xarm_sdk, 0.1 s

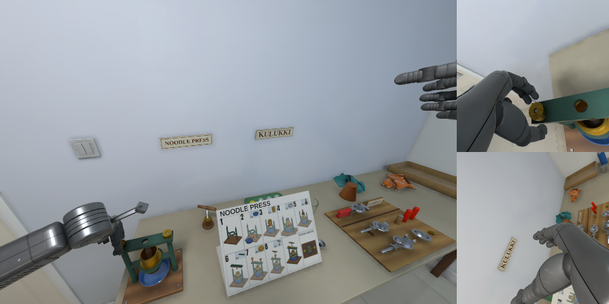R 352 -298 695, 87 45 -21, 43 -89 -15, 96, tips 15 -12 123, 21 106 124, 4 106 125, -13 107 122, -28 104 102. L 408 360 226, 0 0 -100, -79 -61 0, 43, tips 15 -18 125, 24 -76 126, 7 -76 125, -10 -40 66, -21 -40 59. Base. Camera 83 2 695, 92 2 -40, 2 -100 0
right.set_servo_cartesian([352.3, -298.4, 695.1, -144.5, -74.9, -9.0])
right.set_gripper_position(850)
right.move_thumb(14.9, -12.1, 123.1)
right.move_index(21.1, 105.7, 124.2)
right.move_middle(3.9, 106.3, 125.3)
right.move_ring(-12.6, 106.7, 121.6)
right.move_little(-28.1, 104.4, 102.2)
left.set_servo_cartesian([407.9, 360.3, 225.6, -179.8, 0.1, -52.3])
left.set_gripper_position(381)
left.move_thumb(14.8, -17.8, 124.6)
left.move_index(23.6, -75.7, 125.7)
left.move_middle(6.5, -76.0, 125.4)
left.move_ring(-9.7, -39.9, 65.7)
left.move_little(-21.1, -39.6, 58.9)
base.move(0.0, 0.0, 0.0)

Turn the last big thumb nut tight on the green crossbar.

right.set_servo_cartesian([352.8, -298.9, 694.9, -144.5, -74.9, -9.0])
right.move_thumb(14.9, -12.0, 123.1)
left.set_servo_cartesian([408.5, 360.5, 224.4, -179.8, 0.2, -52.3])
left.set_gripper_position(292)
left.move_thumb(14.8, -22.4, 124.6)
left.move_index(23.6, -70.6, 125.7)
left.move_middle(6.5, -71.6, 125.4)
left.move_ring(-9.7, -39.8, 65.6)
left.move_little(-21.7, -39.7, 58.5)
base.move(-0.1, 0.2, 0.0)
